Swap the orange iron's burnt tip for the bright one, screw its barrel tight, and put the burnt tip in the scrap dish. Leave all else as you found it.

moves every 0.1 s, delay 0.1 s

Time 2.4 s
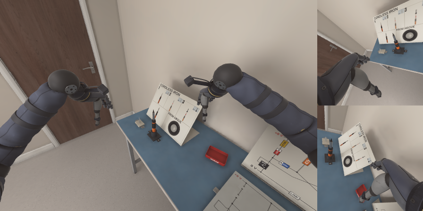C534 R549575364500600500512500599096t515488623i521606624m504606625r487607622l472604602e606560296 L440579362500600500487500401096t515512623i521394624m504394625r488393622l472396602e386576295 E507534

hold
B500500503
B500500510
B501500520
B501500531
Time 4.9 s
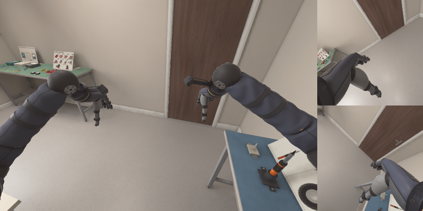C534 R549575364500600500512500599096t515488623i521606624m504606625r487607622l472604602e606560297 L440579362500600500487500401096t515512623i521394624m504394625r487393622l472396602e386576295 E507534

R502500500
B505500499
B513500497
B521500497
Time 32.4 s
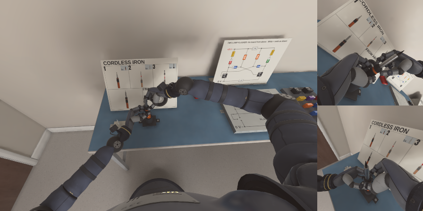C552 R487619349454583468444501583013t516527624i515564625m507545562r490543556l478542551e598577314 L486628348591500540540501409017t516470625i521438625m504437625r488436621l472441609e410622239 E492553

R500499498501501498500t500497500i500504500
R502499491501503499500
R503499483500506500500t500499500m500499505r500498504l500498504
R497500480500507500500 Lr500504499l501501500
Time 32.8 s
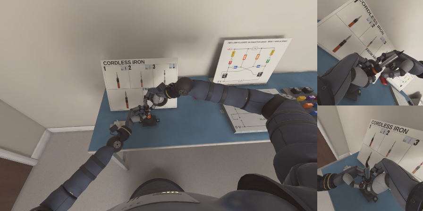C552 R488619346454584471447501585019t516524624i515570626m507545562r490543556l478542551e600578313 L486628348592500540540501408017t516470625i521438625m504437625r488436621l472441609e410622239 E492553

R490501484500507499500m500499505r500499504
R486501502500507500500i501491499l501500501
R488500521500507500500i501491498e485501509
R498500524500507500500m500500501r500500501l501500501
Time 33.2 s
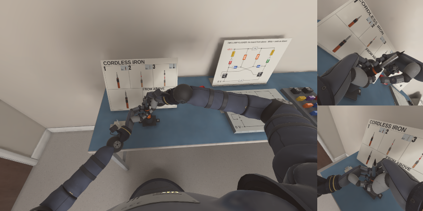C552 R484619344451584475455500589018t515524624i515570626m507544568r490541560l478540555e597581313 L486628348592500540540501408017t515470625i521438625m504437625r488436621l473441609e410622240 E492553

R509499517500507500500i500501500m500500502r500499503l501499502
R516498513501508500500t499502500m500499503
R518498510501508500500t496506499m500500502r500500502l500500502
R514499494501507500500t496510499m500500502r500500501
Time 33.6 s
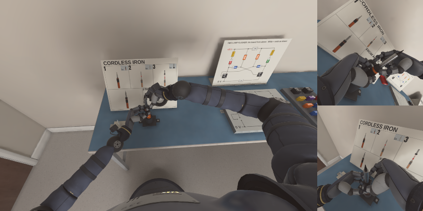C552 R486619352449584480465501594024t518517625i515568625m507543569r490541563l479539556e597580313 L486628348591500541541501409017t516470624i521438625m504437625r488436621l473442609e410622240 E492553

R507500475501507500500t498509499r500500501l500500501
R496500473500507500500t500502500m500500502r500500501l500500501
R486500481500507500500t501499500m500500502r500500502l501500501
R480500486500507500500i500499500m500500502l501500501
